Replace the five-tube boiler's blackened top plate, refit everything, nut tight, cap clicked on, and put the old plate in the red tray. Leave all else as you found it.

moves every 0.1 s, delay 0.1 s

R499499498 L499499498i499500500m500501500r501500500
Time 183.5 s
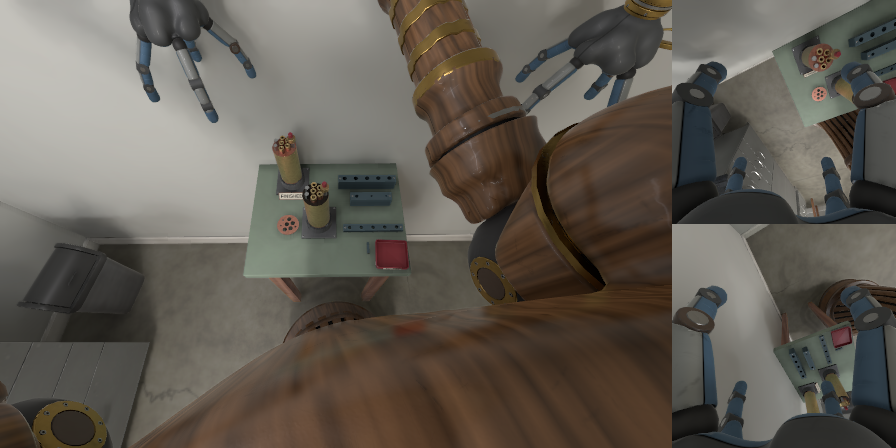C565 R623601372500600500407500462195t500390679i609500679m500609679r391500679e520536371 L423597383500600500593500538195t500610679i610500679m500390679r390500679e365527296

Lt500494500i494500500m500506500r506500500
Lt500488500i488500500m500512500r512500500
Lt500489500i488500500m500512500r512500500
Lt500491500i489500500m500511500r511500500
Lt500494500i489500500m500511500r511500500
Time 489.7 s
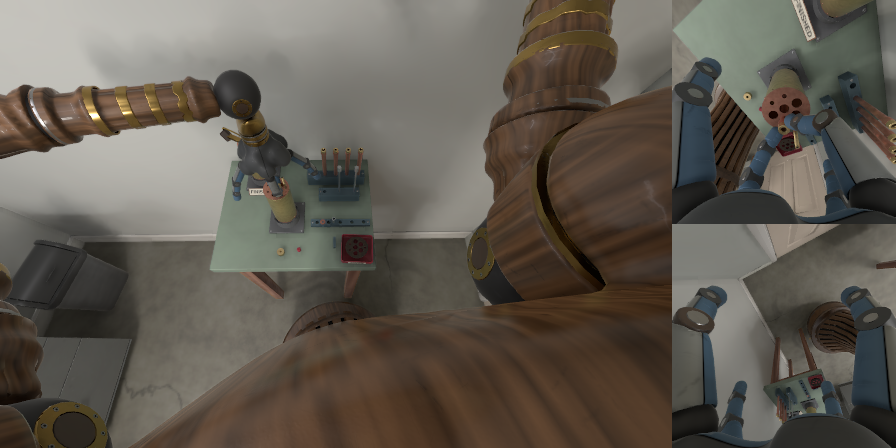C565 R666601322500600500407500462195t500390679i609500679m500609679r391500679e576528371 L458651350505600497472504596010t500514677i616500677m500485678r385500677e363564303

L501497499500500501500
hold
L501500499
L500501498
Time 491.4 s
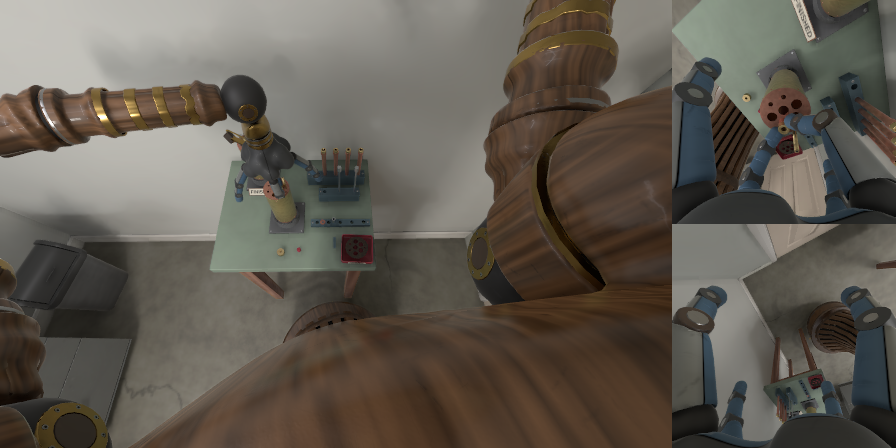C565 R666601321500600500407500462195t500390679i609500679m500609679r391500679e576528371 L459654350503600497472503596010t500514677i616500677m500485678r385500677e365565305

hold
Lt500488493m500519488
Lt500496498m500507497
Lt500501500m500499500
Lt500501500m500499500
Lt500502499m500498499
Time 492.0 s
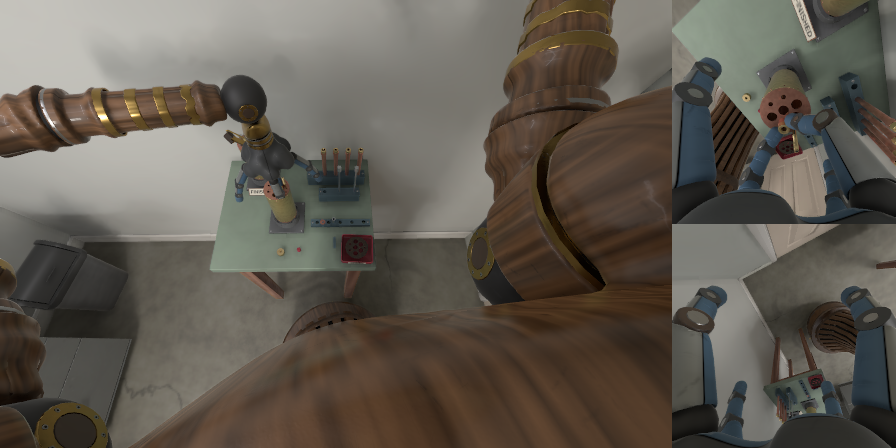C565 R666601321500600500407500462195t500390679i609500679m500609679r391500679e576528371 L459653350503600497472503596014t500516678i616500677m500483679r385500677e365565305

Lt500502499m500498499
Lm500498500
Lt500501500m500498500
Lt500502501i514500493m500498501r486500493
Li520500489r483500491
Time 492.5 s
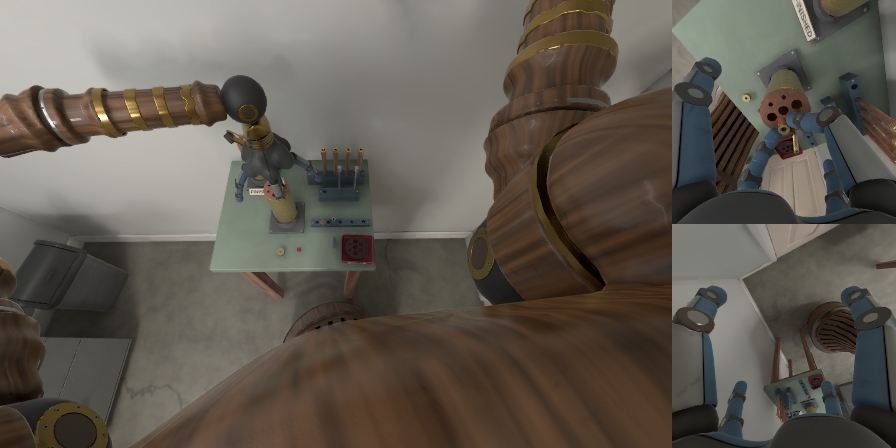C565 R666601321500600500407500462195t500390679i609500679m500609679r391500679e576528371 L459654350503600497472503596018t500519677i618500676m500481678r382500676e365565305

Lt500502501i523500485r483500490
Li515500489m500499500r484500489
Lt500501501i511500491r486500490
L499498498t500503501i507500494m500497500r489500492
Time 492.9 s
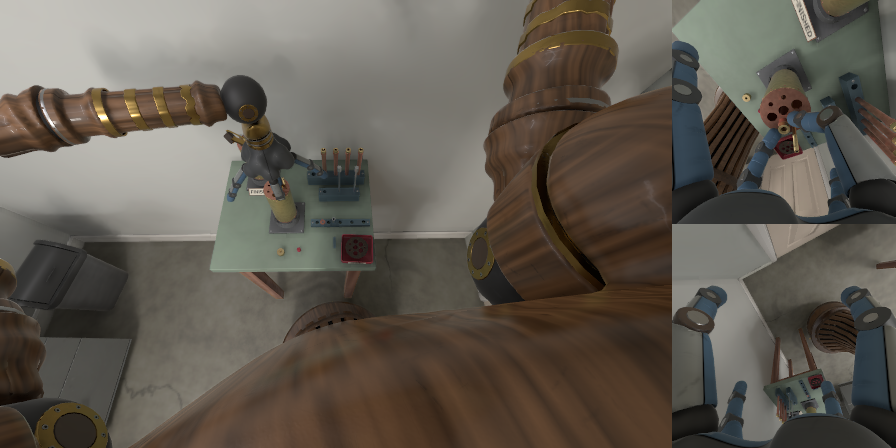C565 R666601321500600500407500462195t500390679i609500679m500609679r391500679e576528371 L459654350503600497472503596021t500520678i640500662m500480679r363500665e365565305

L499494498r494500495
L500487498t500502500
L500475499i501500499
L501466501r498500498
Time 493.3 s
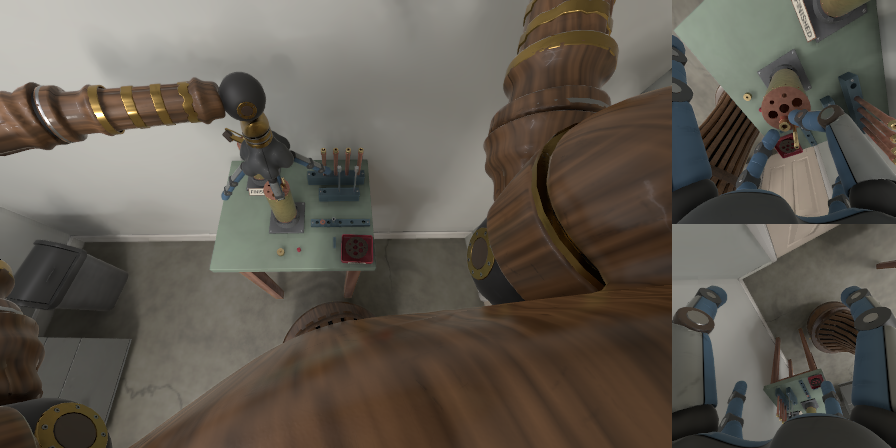C565 R666601321500600500407500462195t500390679i609500679m500609679r391500679e576528371 L459648350503600498472503596026t500523679i645500658m500477679r356500660e364562304

L508470511i501500500r497500497
L517481524500500501500
L524498534
L528512539501499501500
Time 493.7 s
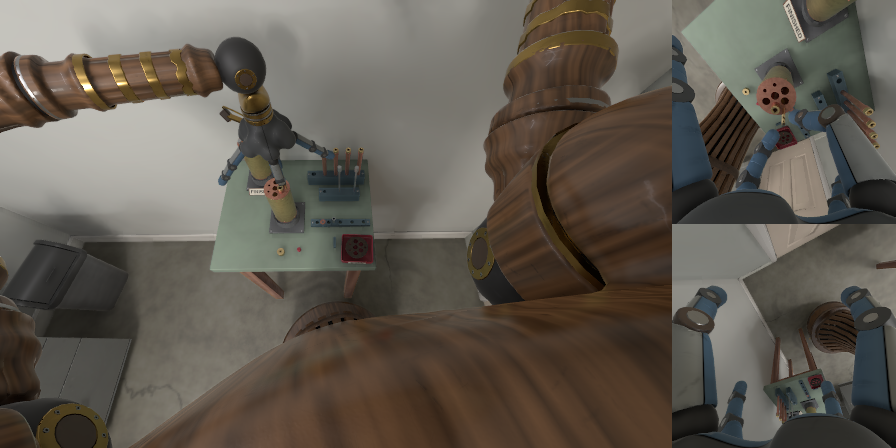C565 R666601322500600500407500462195t500390679i609500679m500609679r391500679e576528371 L464639358503600498472503596026t500523679i647500657m500477679r357500660e373557311

L529518540
L528517540
L528517539502500501500
L528518539
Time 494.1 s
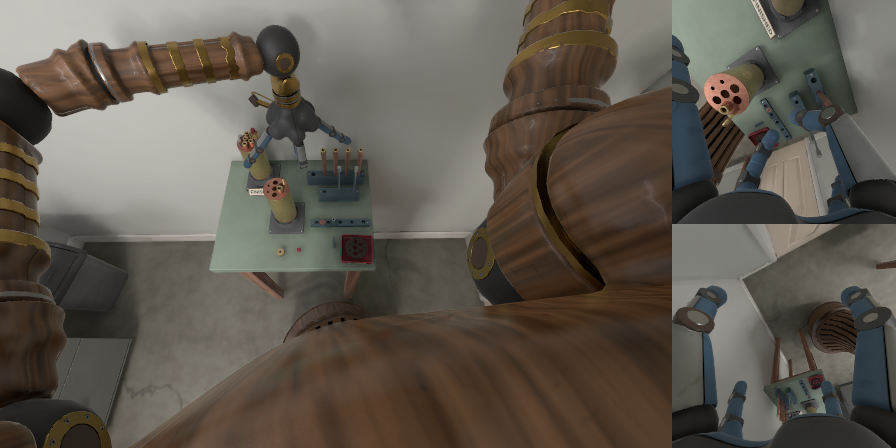C565 R666601321500600500407500462195t500390679i609500679m500609679r391500679e576528370 L476646375502600497471503596026t500523679i646500658m500477679r357500660e390562322

L526516535503499501500
L521514530
L513511520
L506509510
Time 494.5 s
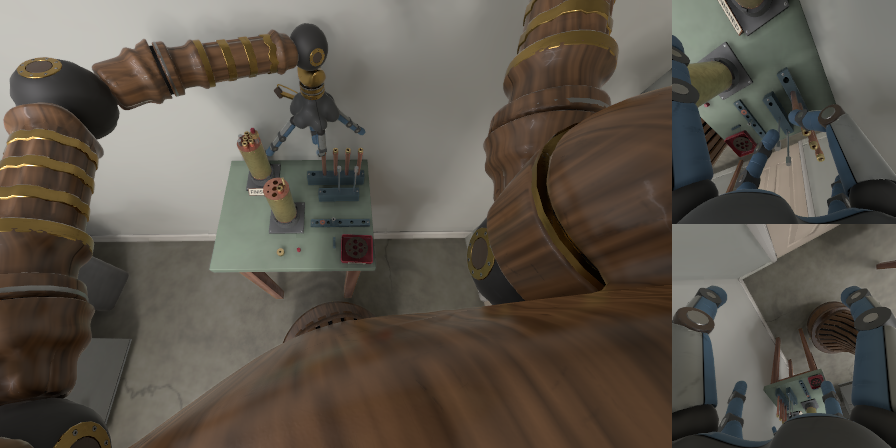C565 R666601321500600500407500462195t500390679i609500679m500609679r391500679e575528370 L487653390500600499470501595026t500523679i646500658m500477679r357500660e405566328

L501505502
hold
hold
hold
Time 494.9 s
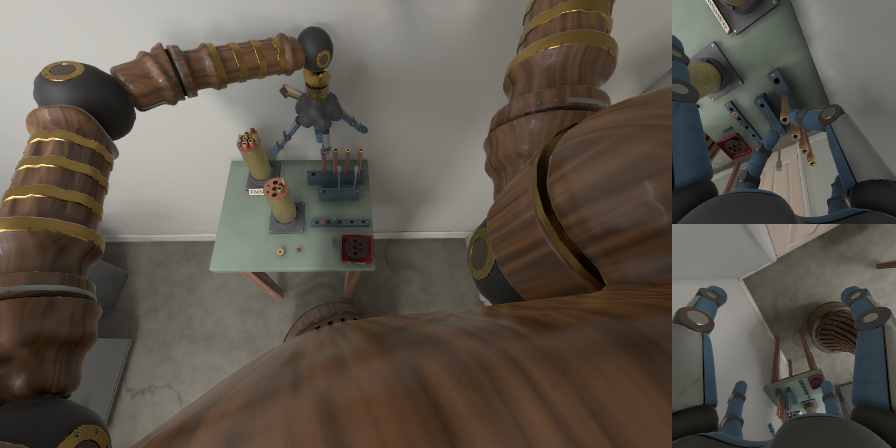C565 R666601321500600500407500462195t500390679i609500679m500609679r391500679e576528370 L488655392500600500470500595026t500523679i646500658m500477679r357500660e406567328

L500500499
hold
hold
hold
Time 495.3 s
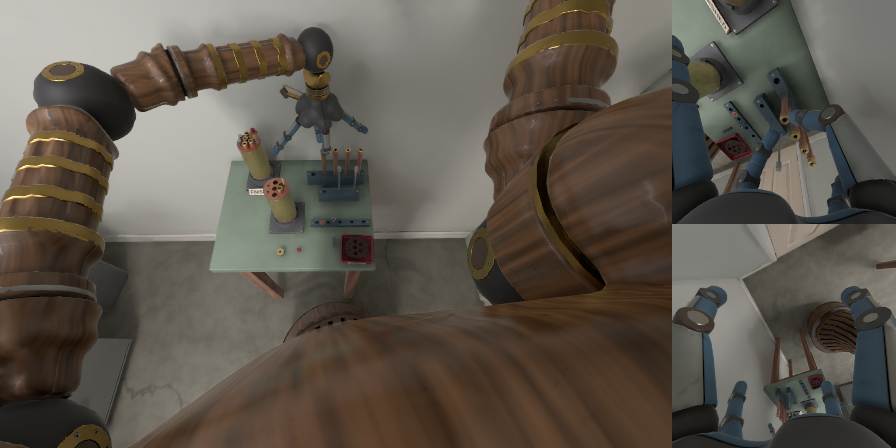C565 R666601321500600500407500462195t500390679i609500679m500609679r391500679e575528370 L488655392500600500470500595026t500523679i646500658m500477679r357500660e406567328

L500503499
L501507499
L502512499
L501513499
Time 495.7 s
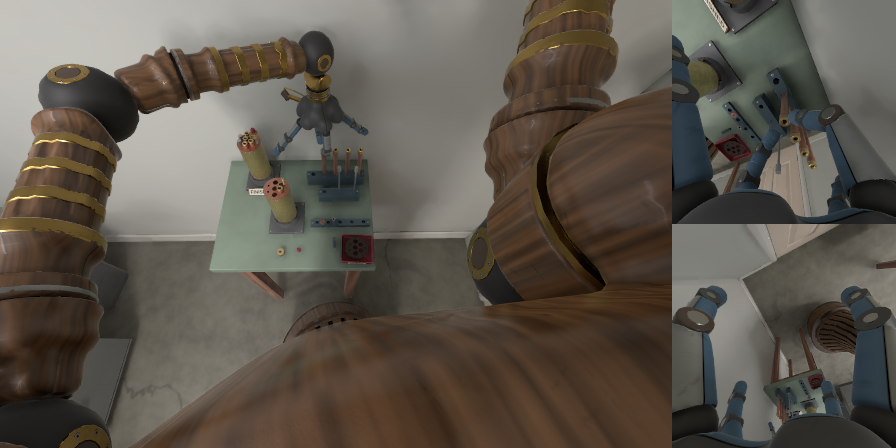C565 R666601321500600500407500462195t500390679i609500679m500609679r391500679e575528370 L488659392500600500470500595026t500523679i646500658m500477679r357500660e407569328

L500511499
L499507499
L499503498
hold
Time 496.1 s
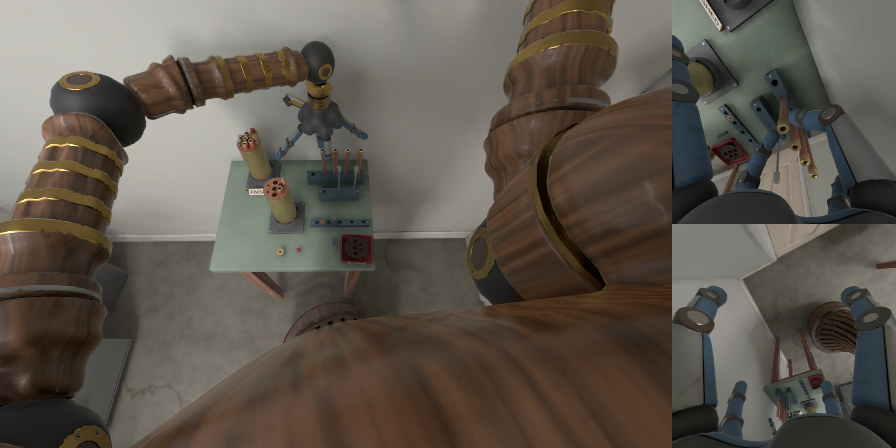C565 R666601321500600500407500462195t500390679i609500679m500609679r391500679e575528370 L488662392500600500470500595026t500523679i646500658m500477679r357500660e408571328

hold
hold
L499499498t500495500m500505500r497500498
L498499497
Lt500495500
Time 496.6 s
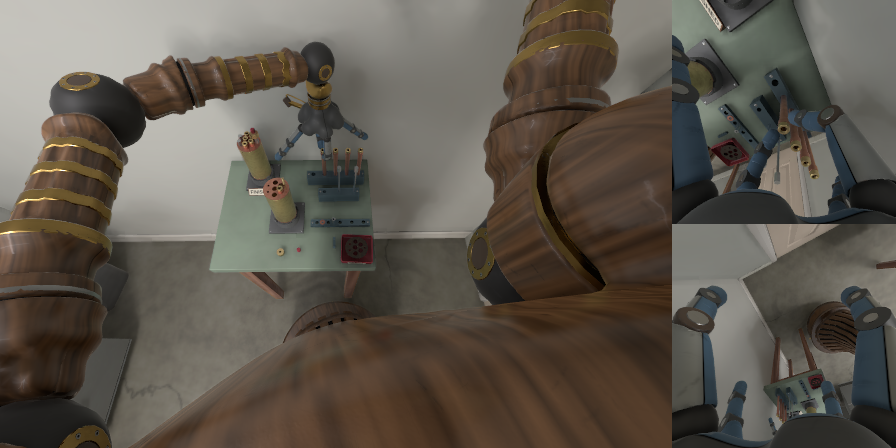C565 R666601321500600500407500462195t500390679i609500679m500609679r391500679e575528370 L488662392500600500470500595020t500519679i646500658m500480679r355500659e407571328

Lt500495500m500505500
Lt500495500m500505500
Lt500495500m500505500
Lt500494496i499500501m500510494r502500502
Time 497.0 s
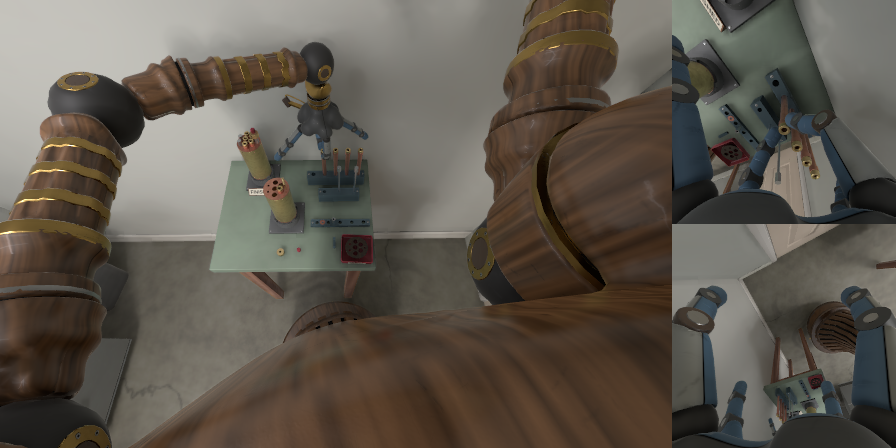C565 R666601321500600500407500462195t500390679i609500679m500609679r391500679e575528370 L488662392500600500470500595014t500516680i646500658m500482680r354500657e407571328

Lt500488491i495500504m500519487r507500506
Lt500483488i492500507m500527481r508500506
Li492500506m499525483r508500506
Li492500506m499524485r508500506
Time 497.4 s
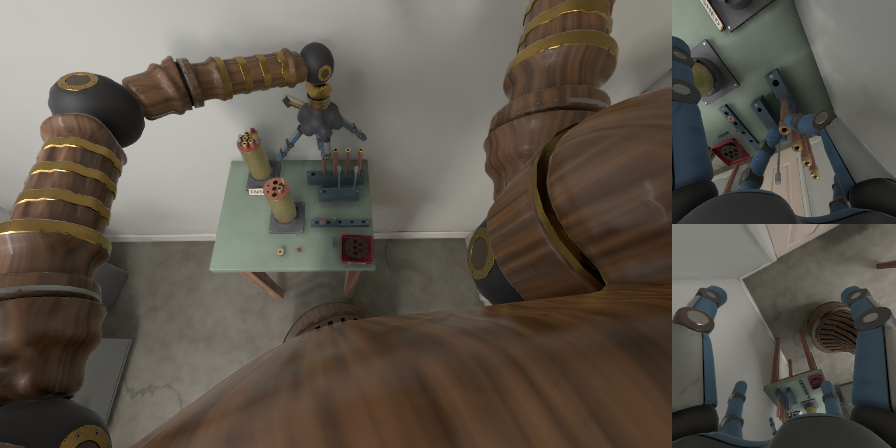C565 R666601321500600500407500462195t500390679i609500679m500609679r391500679e575528370 L488662392500600500470500595010t500515678i640500663m501485678r362500664e407571328

L499493498i492500506r508500505
L499486498i492500505r508500505
L499477499i492500505r508500505
L500470499i492500505m500524484r508500505
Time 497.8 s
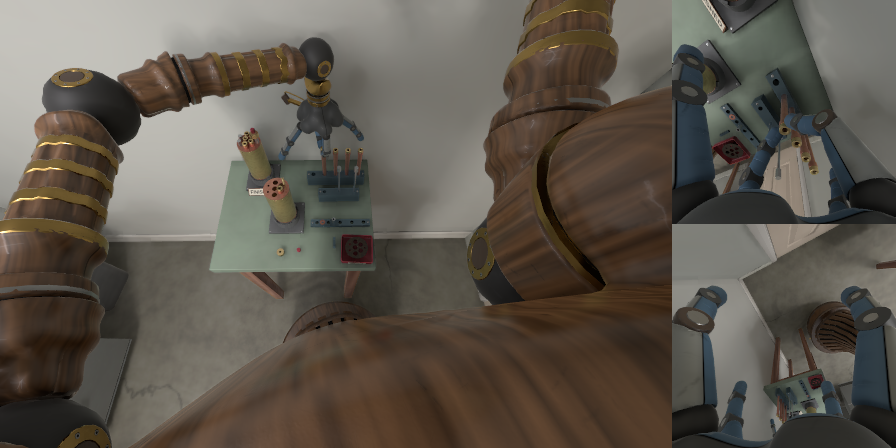C565 R666601321500600500407500462195t500390679i609500679m500609679r391500679e576528370 L488656392500600500470500595010t500515678i628500671m500485678r372500670e406568328

L500463499i492500505r508500505e500486500
L500460498500501500500i492500504r509500504
L499461498500502500500r509500504
L499464498499503500500
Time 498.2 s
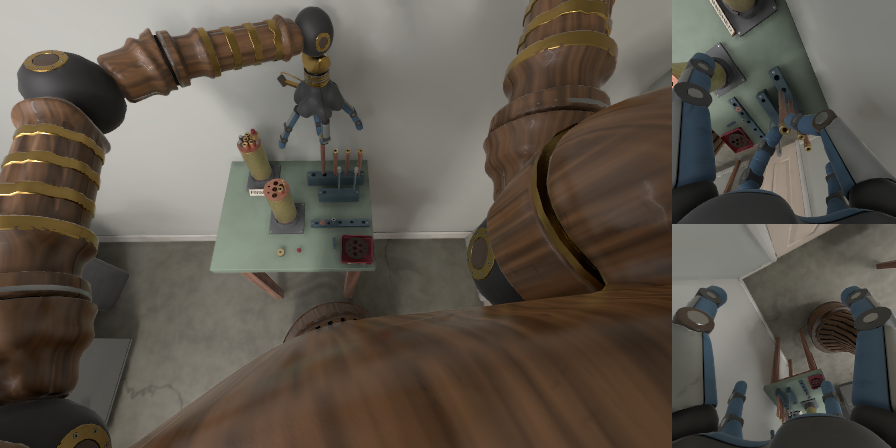C565 R666602321500600500407500462195t500390679i609500679m500609679r391500679e576528370 L488640392500600500472500596010t500515678i620500675m501485678r383500676e405561328

L500465498499506500500i496500502m499524485
L500467498500508500500
L499469498500511500500
L497472497500513500500
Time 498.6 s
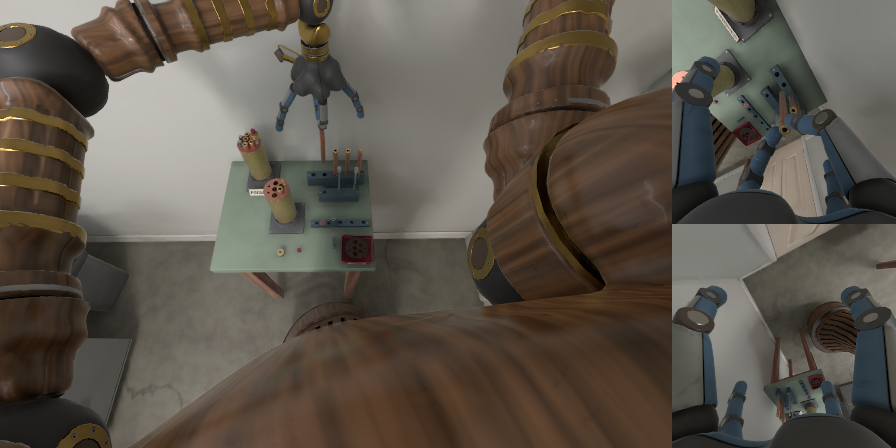C565 R666602321500600500407500462195t500390679i609500679m500609679r391500679e576528370 L488628392500600500483500599010t500515678i617500677m501485678r385500677e405554327

L496475495500514500500
L495478493500516500500
L493481491500517500500
L491482488500517500500
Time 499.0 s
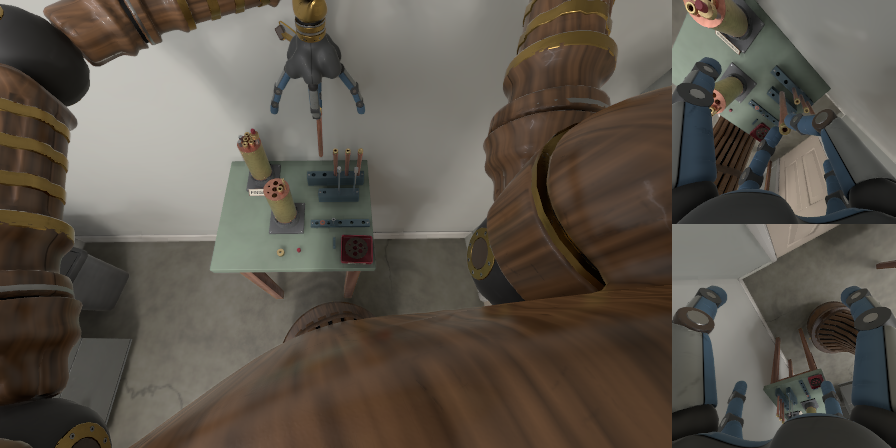C565 R666602321500600500407500462195t500390679i609500679m500609679r391500679e576528370 L486619390500600500507500600010t500515678i616500677m501485678r385500677e402549326

L488482485500517500500
L485483482500517500500
L484483479500517500500
L482482478499517500500
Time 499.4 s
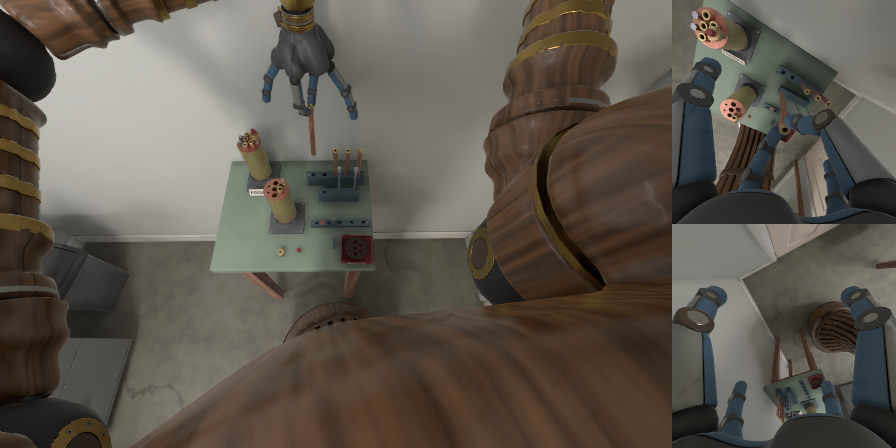C565 R666602321500600500407500462195t500390679i609500679m500609679r391500679e576528370 L481612383500600501533499594010t500515678i616500677m501485678r385500677e394545322

L481482477499517500500
L481483476500517500500
L481483475500517500500
L480484475499517500500e482498489
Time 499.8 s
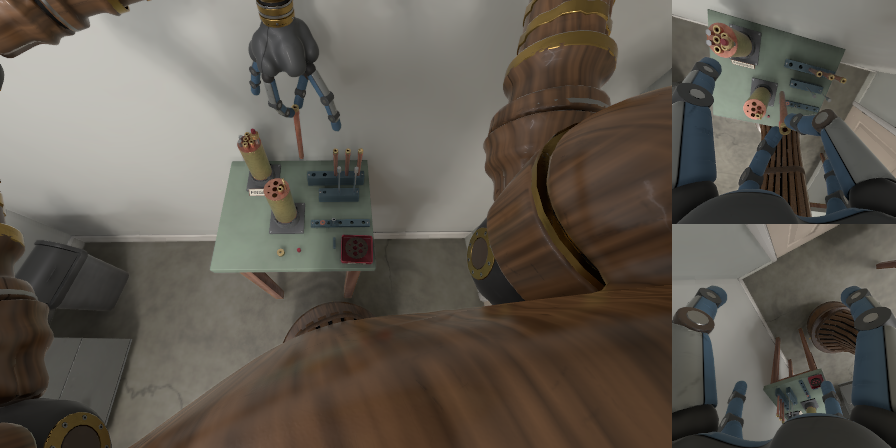C565 R666602321500600500407500462195t500390679i609500679m500609679r391500679e576528371 L473604373501600501556499583010t500515678i616500677m501485678r385500677e384542316

L480490475499517501500i499500500m498524485e481504489
L480496476499517500500e480505488
L481498477499516500500e481504488
L483499478499515500500
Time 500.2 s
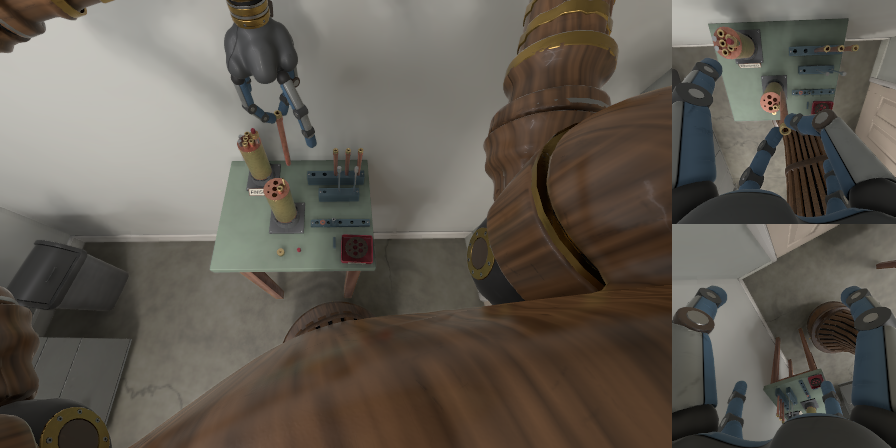C565 R666601321500600500407500462195t500390679i609500679m500609679r391500679e576528371 L463601362500600501578499563010t500515678i615500677m500485678r385500677e374542310

L485499481499513500500
L487499484499510500500
L491499488500507500500
L494500491500505500500
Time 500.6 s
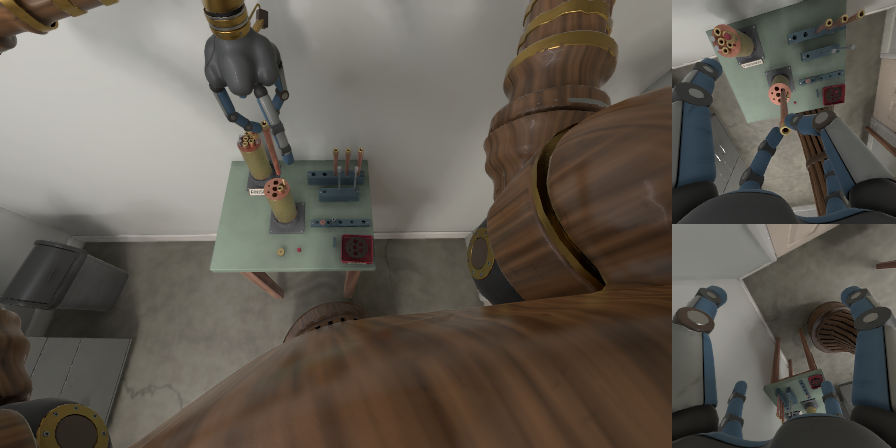C565 R666601321500600500407500462195t500390679i609500679m500609679r391500679e576528371 L459601356501600501586499551010t500515678i615500677m499485678r385500677e368544306

L496501494500503500500
L497504496499502501500
L498511497m502524485
L499516498500500500500
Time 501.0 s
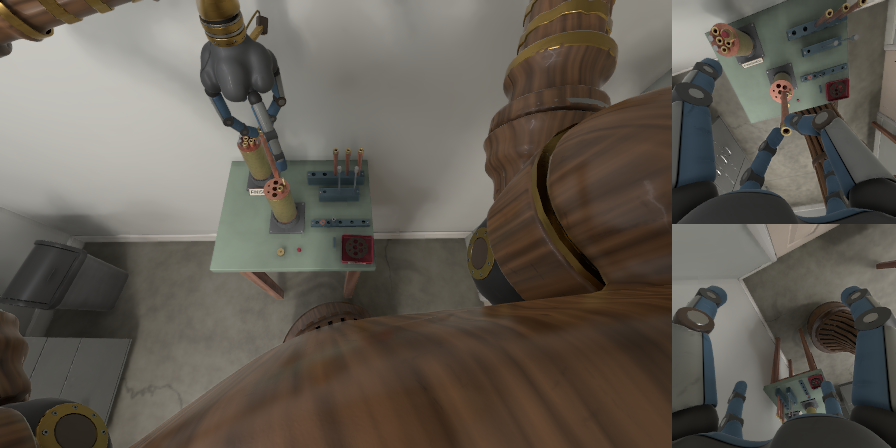C565 R666601321500600500407500462195t500390679i609500679m500609679r391500679e576528371 L458604355500600499587501549009t500514678i615500677m498485678r385500677e367545305

L500511498
hold
L499499498
hold
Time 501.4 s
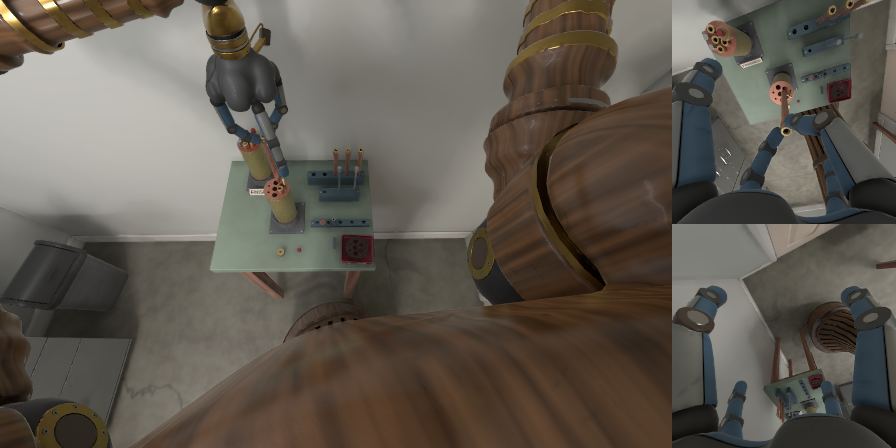C565 R666601321500600500407500462195t500390679i609500679m500609679r391500679e576528371 L458607355500600500587500549009t500514678i615500677m498486678r385500677e367547305

hold
Lm504523485
hold
hold
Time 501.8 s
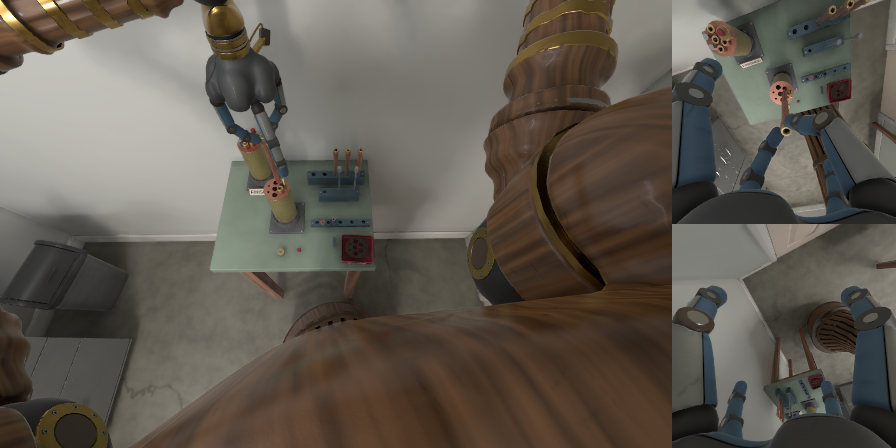C565 R666601321500600500407500462195t500390679i609500679m500609679r391500679e576528371 L458607355500600500587500549009t500514678i615500677m500485678r385500677e367547305

hold
hold
hold
Lm500523485
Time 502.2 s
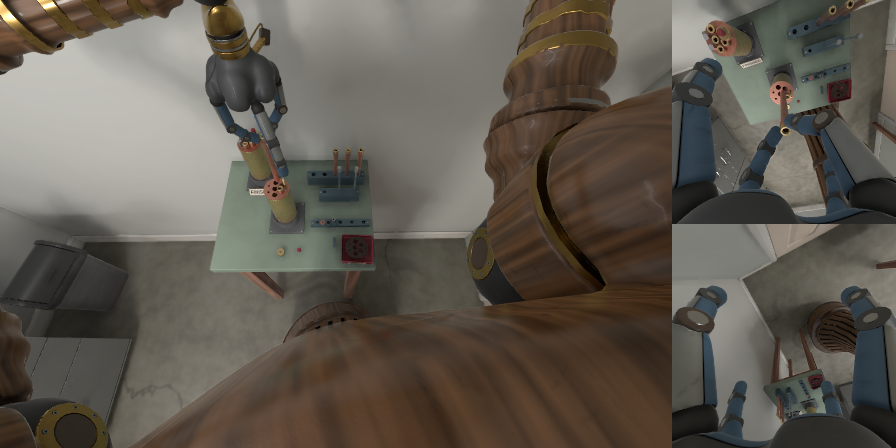C565 R666601321500600500407500462195t500390679i609500679m500609679r391500679e576528371 L458607355500600500587500549009t500514678i615500677m501485678r385500677e367547305

hold
hold
L500500498
L501501498
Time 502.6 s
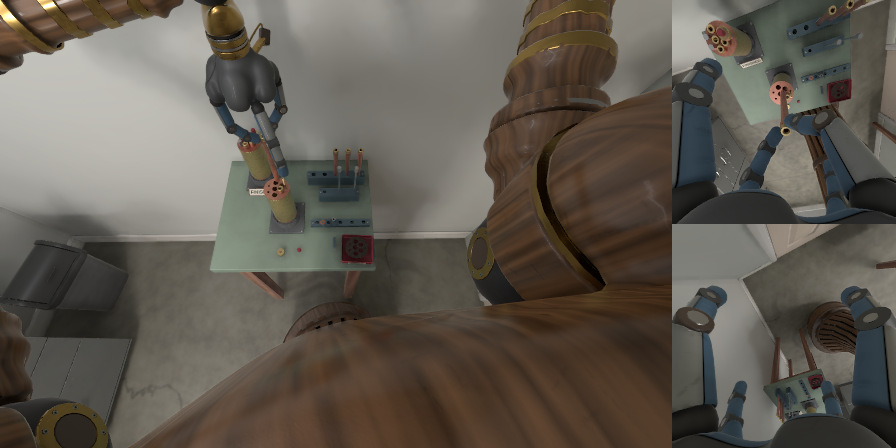C565 R666601321500600500407500462195t500390679i609500679m500609679r391500679e576528371 L458608355500600500587500549009t500514678i615500677m500485678r385500677e367547305

L501503498
L501504498
L502505498
L502506497
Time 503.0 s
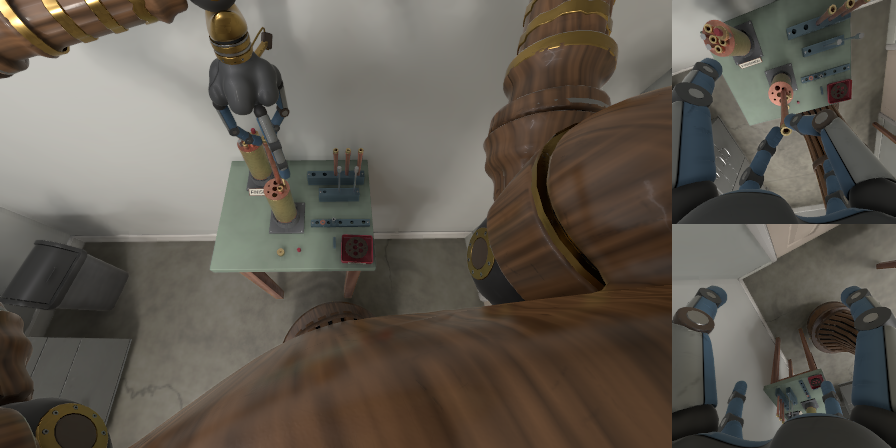C565 R666601321500600500407500462195t500390679i609500679m500609679r391500679e576528371 L459610355500600500587500549009t500514678i615500677m500485678r385500677e367548306

L502506497
L501504498
L501502498
L500501498
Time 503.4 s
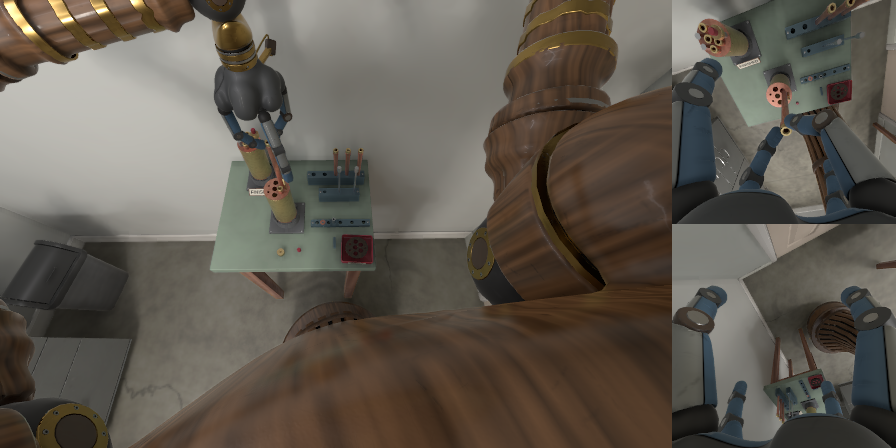C565 R666601321500600500407500462195t500390679i609500679m500609679r391500679e576528371 L460612355500600500587500549009t500514678i615500677m500485678r385500677e368549306

hold
hold
L499499498
hold
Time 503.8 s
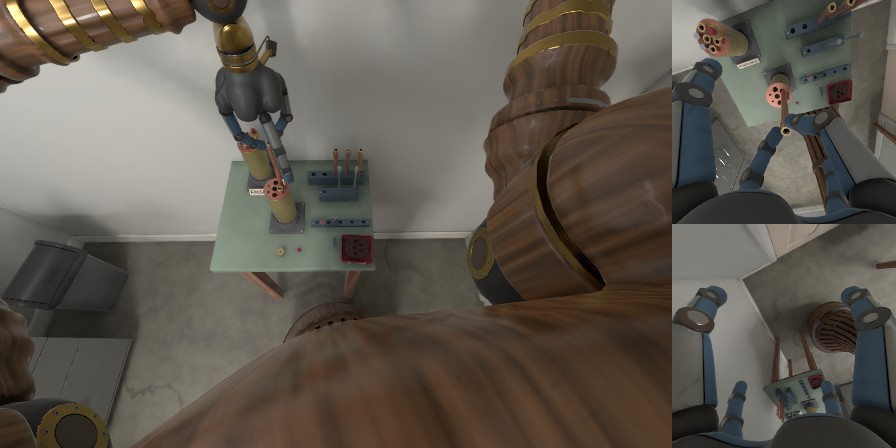C565 R666601321500600500407500462195t500390679i609500679m500609679r391500679e576528371 L460612355500600500587500549009t500514678i615500677m500485678r385500677e367549306

hold
hold
hold
hold
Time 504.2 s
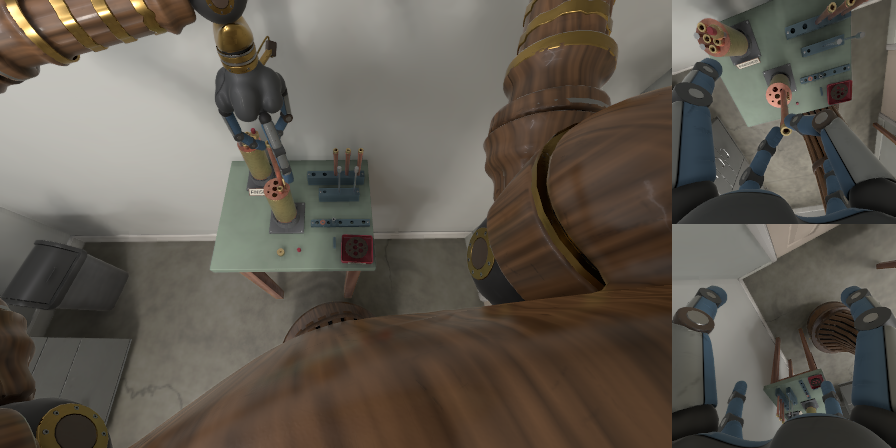C565 R666601321500600500407500462195t500390679i609500679m500609679r391500679e576528371 L460612355500600500587500549009t500514678i615500677m500485678r385500677e367549306

hold
hold
hold
hold
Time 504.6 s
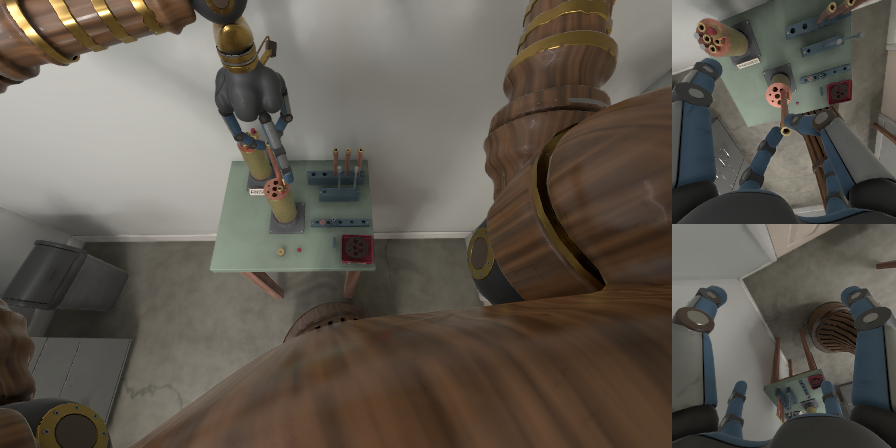C565 R666601321500600500407500462195t500390679i609500679m500609679r391500679e576528371 L460612355500600500587500549009t500514678i615500677m500485678r385500677e367549306

L499499499
L499500499
L498501499
L498502499
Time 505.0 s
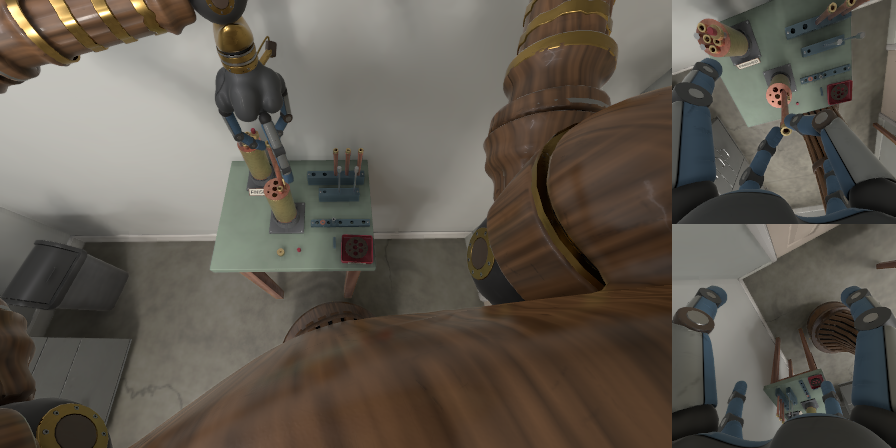C565 R666601321500600500407500462195t500390679i609500679m500609679r391500679e576528371 L460613355500600500587500549009t500514678i615500677m500485678r385500677e367549306

L499503498
L500503498
hold
L499500498
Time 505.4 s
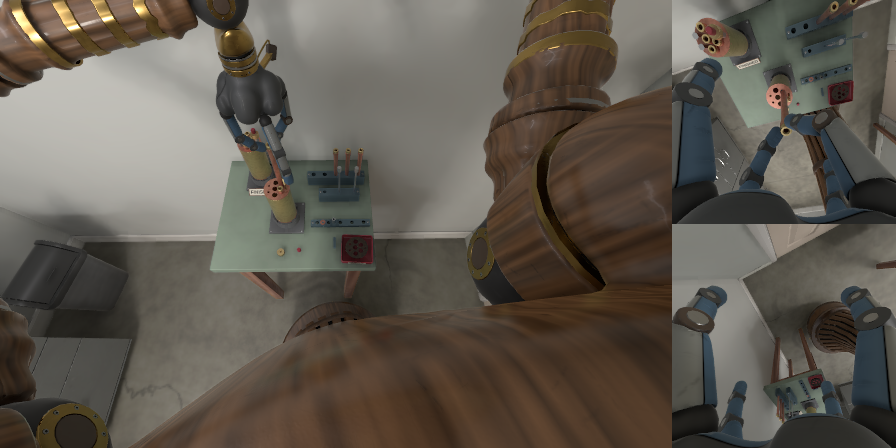C565 R666601321500600500407500462195t500390679i609500679m500609679r391500679e576528371 L460614355500600500587500549009t500514678i615500677m500485678r385500677e367550306

hold
hold
hold
L499503500500500499500
L498509501499500499500
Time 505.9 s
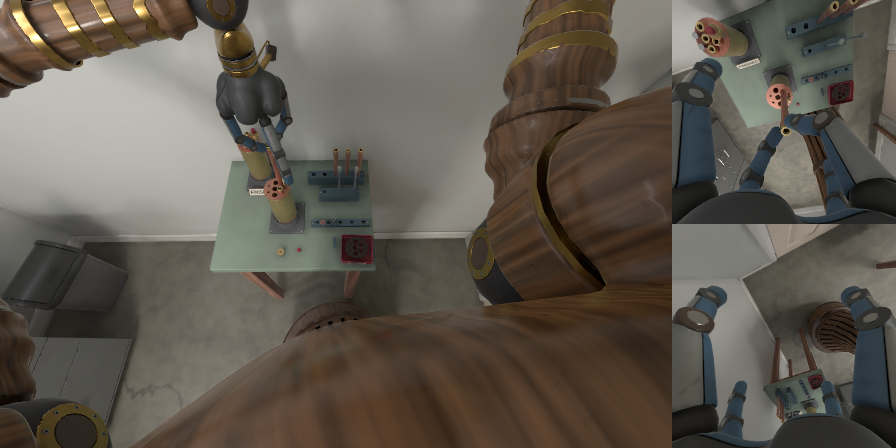C565 R666601321500600500407500462195t500390679i609500679m500609679r391500679e576528371 L459615355500600500587500549009t500514678i615500677m500485678r385500677e367551306

L496518502498500498500
L495525503497500497500t499484490m502523484
L496534502
L498541499
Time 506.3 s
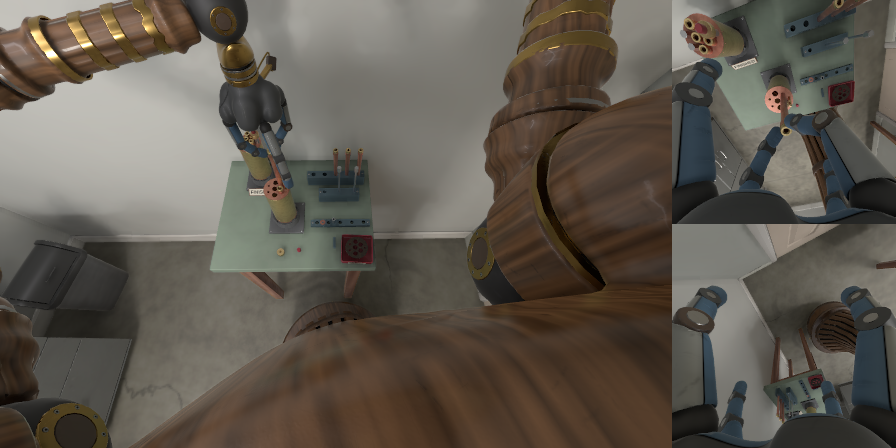C565 R666601321500600500407500462195t500390679i609500679m500609679r391500679e576528371 L458627357503600496587499549009t500514678i615500677m500486678r385500677e366558306

L500544498e500529500
L500543497
L500537497
L499528498
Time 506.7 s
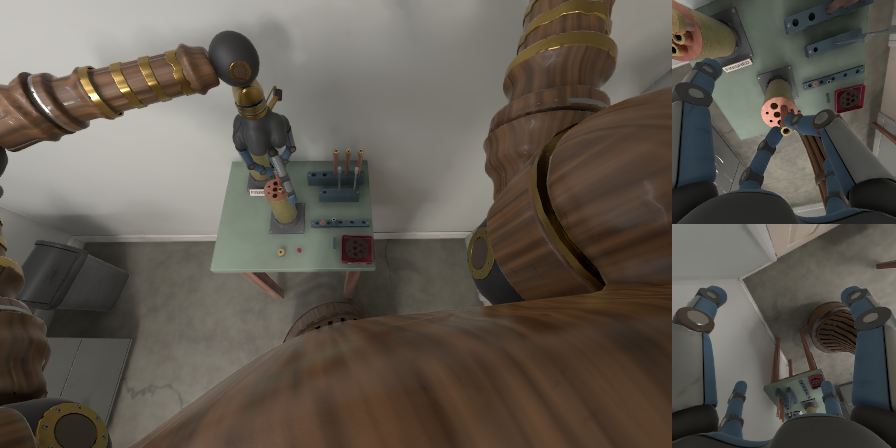C565 R666602321500600500407500462195t500390679i609500679m500609679r391500679e576529371 L458645356503600496587499549009t500514678i615500677m501486677r385500677e366570305

L499518499
L499511499
L500507498
L500505498
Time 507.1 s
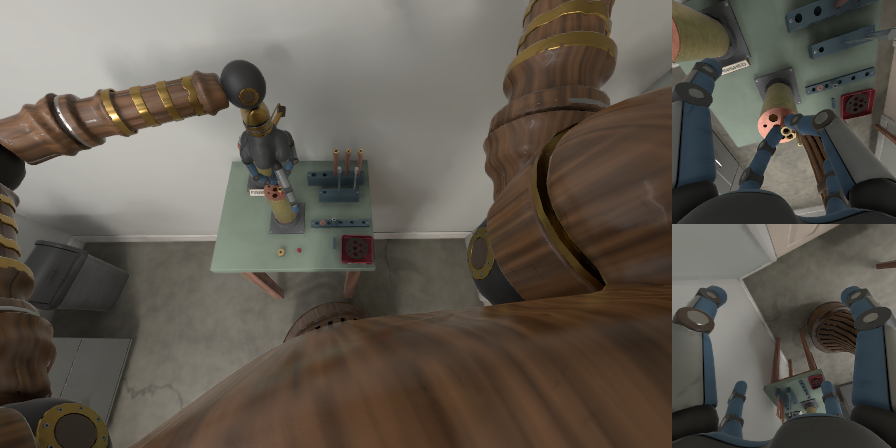C565 R666602321500600500407500462195t500390679i609500679m500609679r391500679e576529371 L458652356503600496587499549009t500514678i615500677m501486677r385500677e366574305

Lt499484490m501522486
hold
hold
L499498498
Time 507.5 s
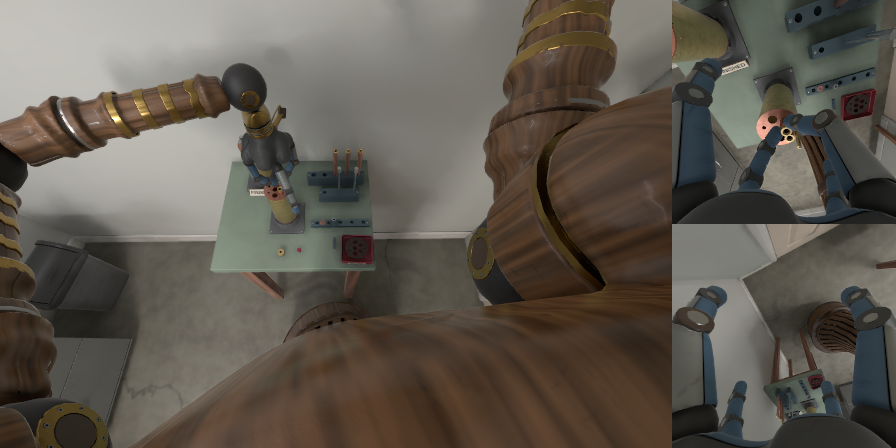C565 R666602322500600500407500462195t500390679i609500679m500609679r391500679e576529371 L458653357503600496587499549008t500514677i615500677m501486677r385500677e366574305

L499494498
L499494499
L499496500
L499499499
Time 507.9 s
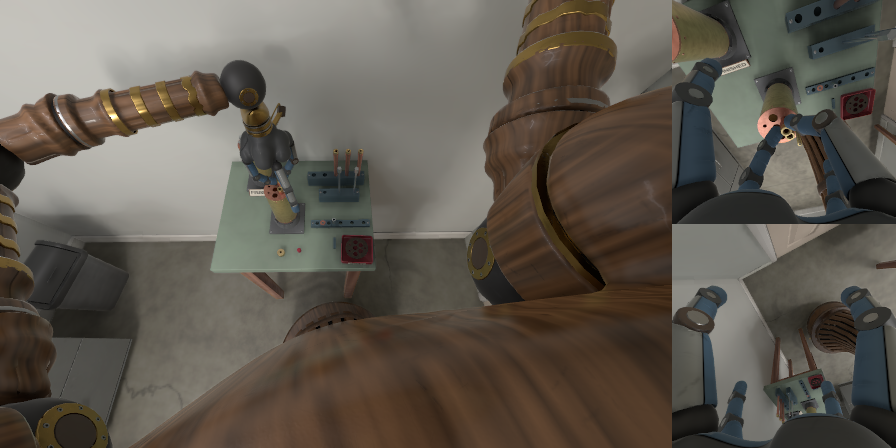C565 R666602321500600500407500462195t500390679i609500679m500609679r391500679e576529371 L458651357503600496587499549008t500514677i615500677m501486677r385500677e366573305

hold
L499501499
L499502499
L499503499
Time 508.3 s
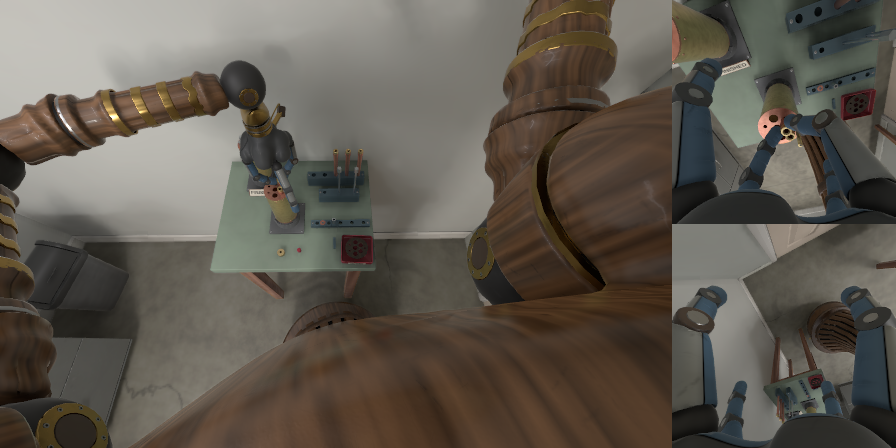C565 R666602321500600500407500462195t500390679i609500679m500609679r391500679e576529371 L458652357503600496587499549008t500514677i615500677m501486677r385500677e366573305

L500503498
L500502498m499522486
hold
L499502499499500500500
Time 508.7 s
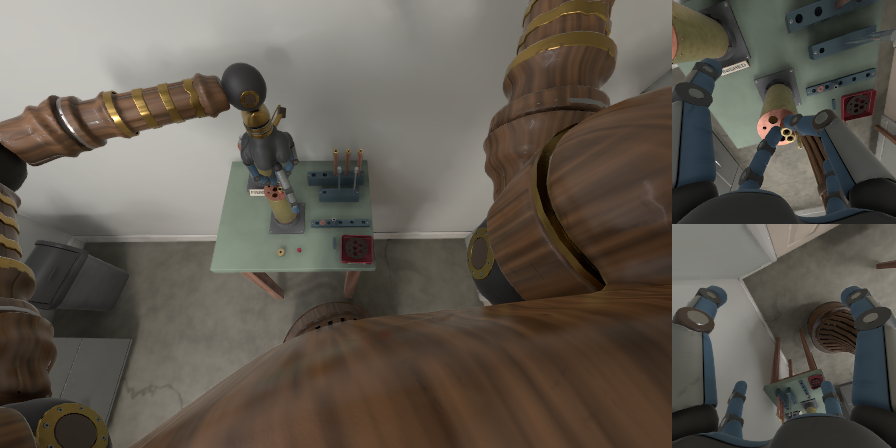C565 R666602321500600500407500462195t500390679i609500679m500609679r391500679e576529371 L458653357503600496587499549008t500513677i615500677m501486677r385500677e366574305

hold
L499502498
L499501498
L499498498
L500494497
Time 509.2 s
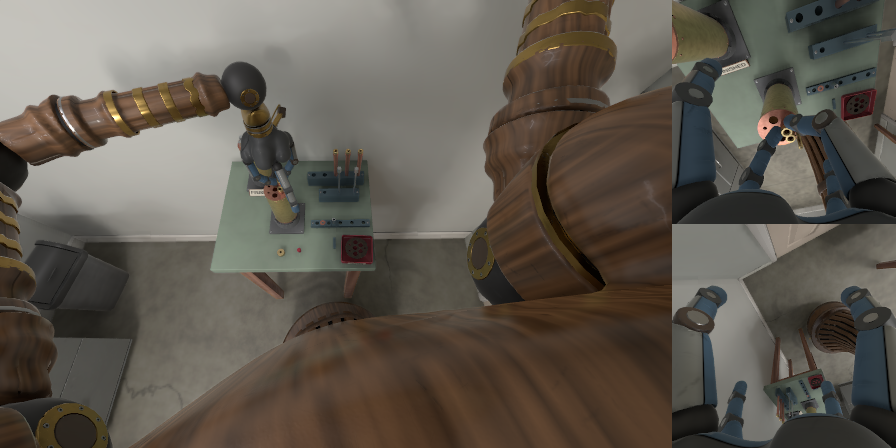C565 R666602321500600500407500462195t500390679i609500679m500609679r391500679e576529371 L458652357503600495587499549007t500513677i615500677m501486677r385500677e366573305

L501494496501500500500
hold
L500499497501500500500
L499500498
